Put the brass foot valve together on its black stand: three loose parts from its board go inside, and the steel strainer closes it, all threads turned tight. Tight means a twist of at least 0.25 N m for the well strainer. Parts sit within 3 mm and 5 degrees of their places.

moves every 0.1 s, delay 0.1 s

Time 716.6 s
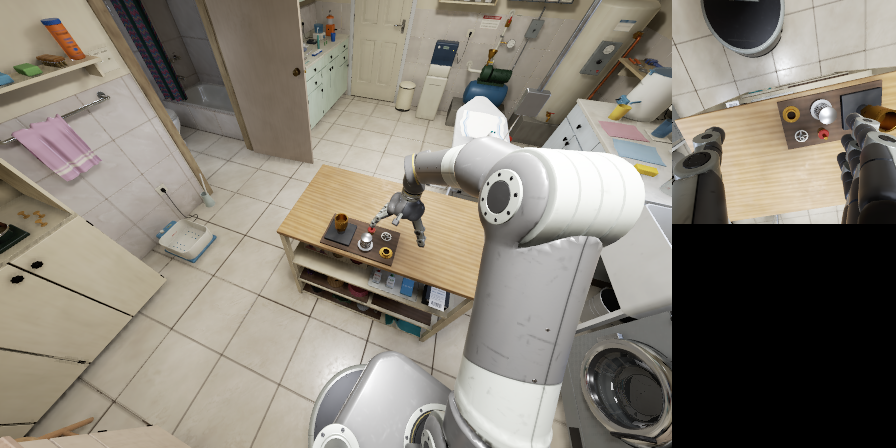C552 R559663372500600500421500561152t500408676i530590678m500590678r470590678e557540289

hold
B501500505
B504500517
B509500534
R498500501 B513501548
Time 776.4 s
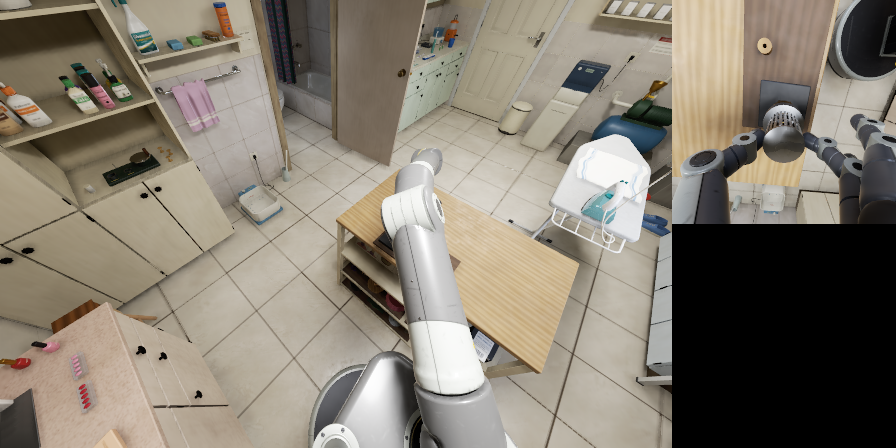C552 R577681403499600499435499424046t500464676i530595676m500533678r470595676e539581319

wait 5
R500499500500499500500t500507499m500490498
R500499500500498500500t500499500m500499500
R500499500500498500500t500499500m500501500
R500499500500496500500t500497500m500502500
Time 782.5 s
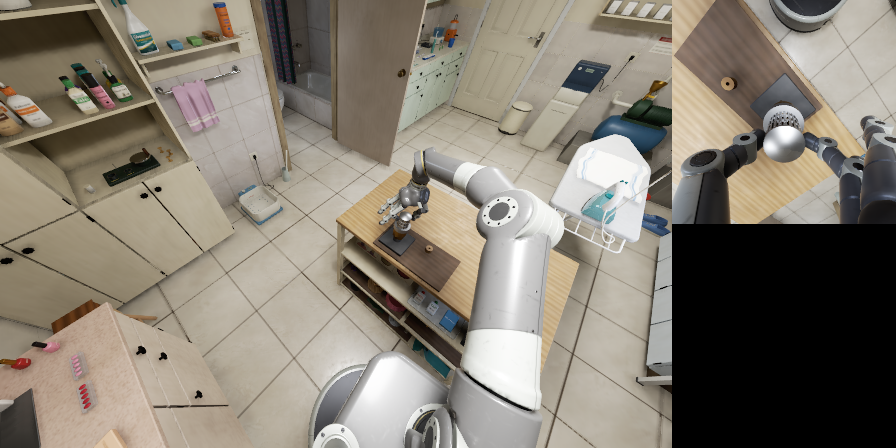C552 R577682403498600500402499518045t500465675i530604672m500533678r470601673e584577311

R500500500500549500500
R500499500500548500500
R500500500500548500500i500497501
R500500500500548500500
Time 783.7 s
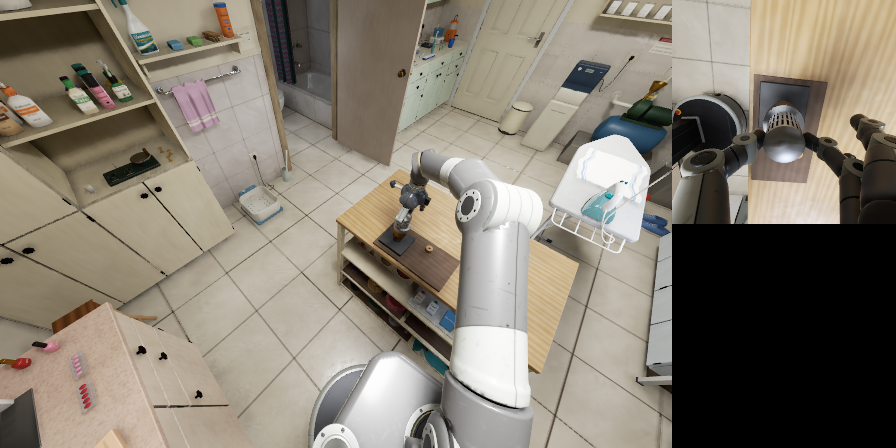C552 R577682403501600501580499560045t500465676i530595676m500533678r470594676e570571313

R500500500500551500500
R500500500500551500500
R500500500500550500500
R500500500500550500500
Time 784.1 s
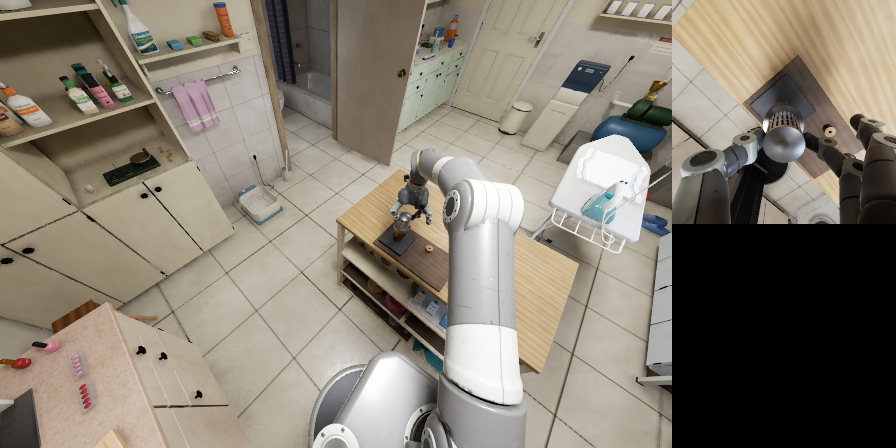C552 R577682403501600500599499486045t500465676i530595676m500533678r470594676e564572314

R500500500500551500500e491502502
R500500500500551500500
R500500500500550500500
R500500500500550500500
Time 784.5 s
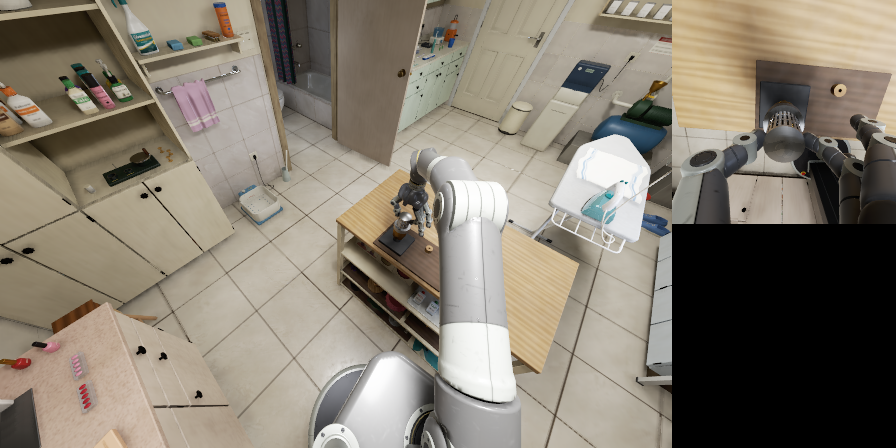C552 R577682403501600499559499420045t500465676i530595676m500533678r470594676e559573315

R500500499500551500500
R500500499500551500500
R500500500500550500500
R500500500500545500500
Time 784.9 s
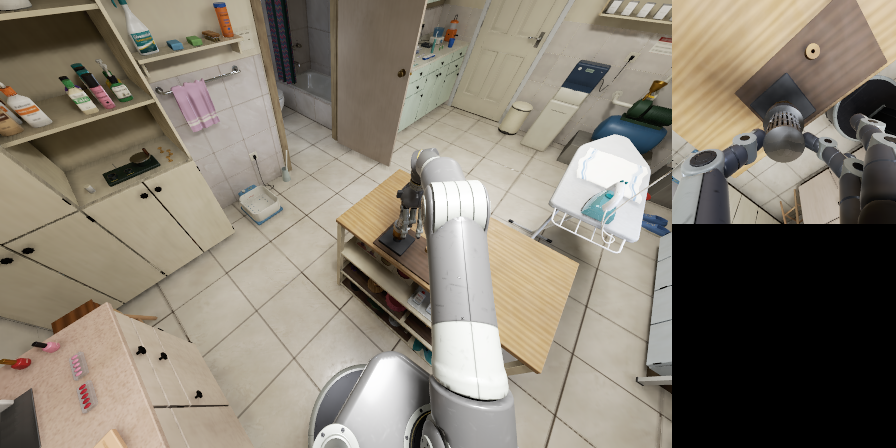C552 R577682403499600499485499401045t500465676i530595676m500533677r470594676e553574316

R500500500500534500500
R500499500500521500500
hold
R500500500500501500500
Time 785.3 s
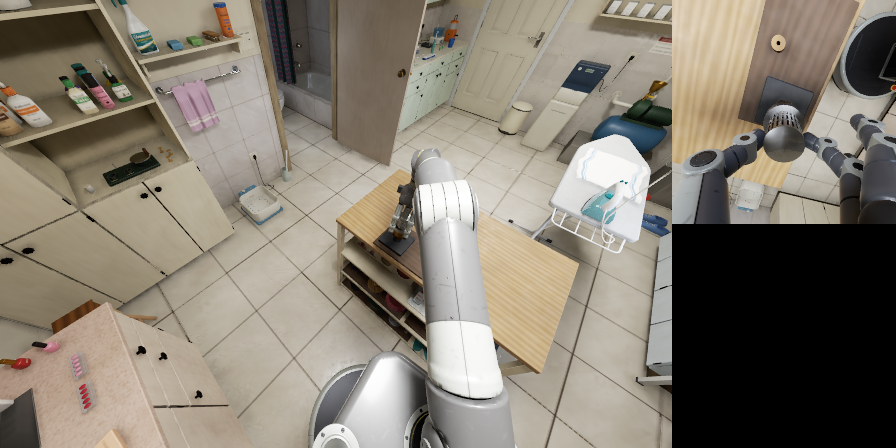C552 R577682403499600499451499413045t500465676i530595676m500533678r470594676e551575317

hold
hold
Rt500507498m500489497e496502501
R500499500500499500500t500501500m500499500
R500499500500498500500t500499500m500501500e495502501
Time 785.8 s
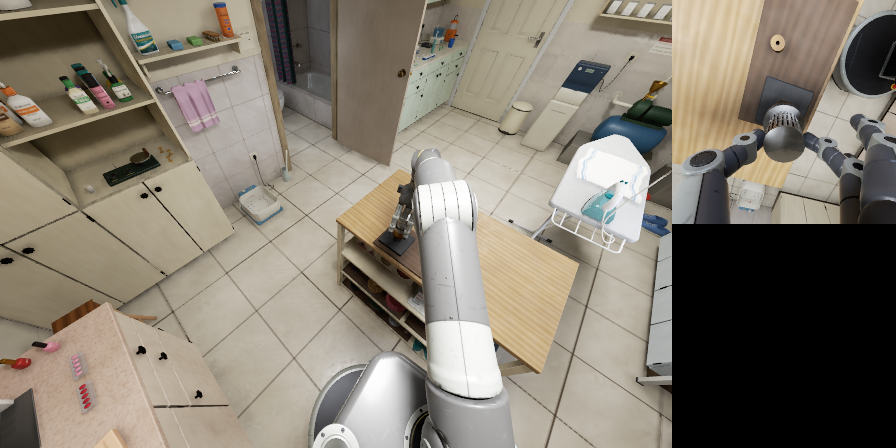C552 R577682403499600499452499413046t500464676i530595676m500534678r470594676e550575317

R500500500500495500500t500497500m500502500e495502501
R500500499500486499500t500497500m500503500
R500500499500475500500
R500500500500462500500t500498500i500502499m500501500r500502499
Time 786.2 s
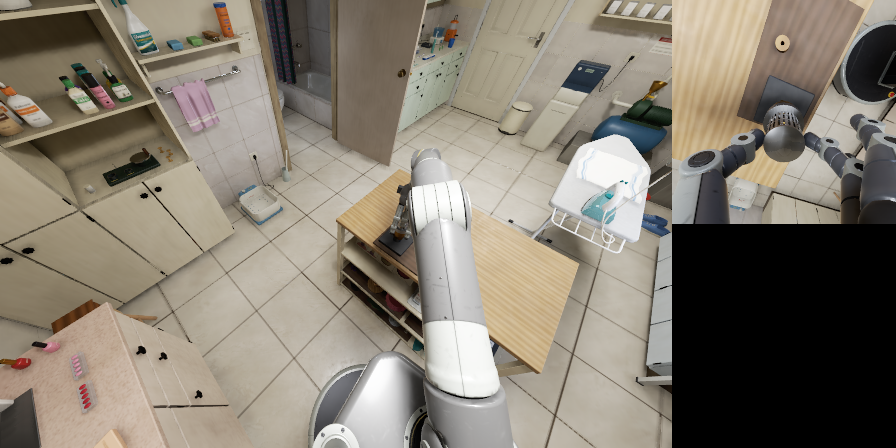C552 R577682403500600499467499406052t500461676i530595676m500537678r470594676e550575317

R500500500500453500500
R500500500500450500500i500510495r500510495
R500500500500449500500t500499500i500519490m500501500r500517491
R500499500500449500500i500517490r500517490
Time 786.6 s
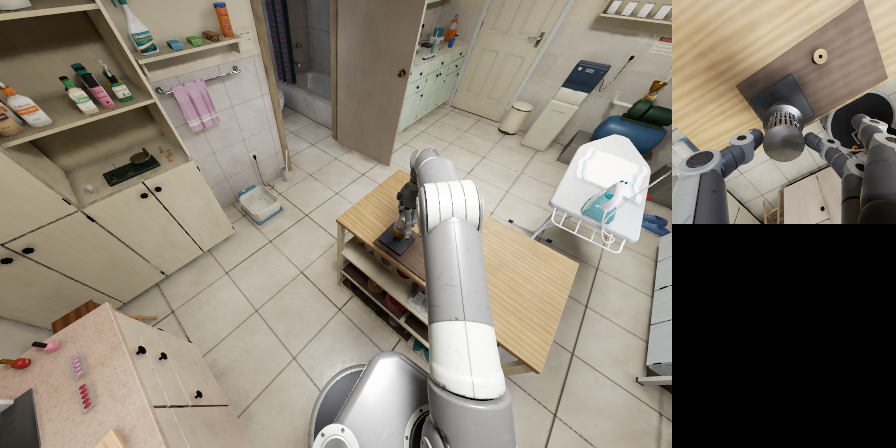C552 R577682403501600499537499407054t500460676i530601673m500537678r470601673e555573316

R500499500500449500500i500515490r500516489
R500500500500450500500i500511491r500513490
R500500500500450500500i500509493r500510492
R500500500500449500500
